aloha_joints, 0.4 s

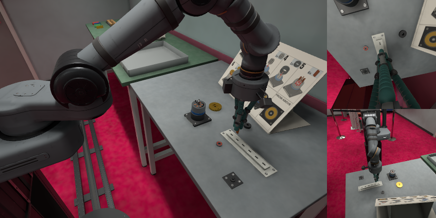R joints 28 -20 52 80 -14 55 -142, 642 -130 73, 1 0 -100, 87 49 1, 4. Torso joints 833. Base. Camera 209 -477 535, 32 73 -60, 90 -43 -5
[0.483, -0.353, 0.909, 1.396, -0.251, 0.969, -2.477, 0.03, 0.833, 0.000, 0.000, 0.000]

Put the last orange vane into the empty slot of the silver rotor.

[0.408, -0.426, 0.720, 1.524, -0.277, 1.051, -2.353, 0.00, 0.833, 0.000, 0.000, 0.000]
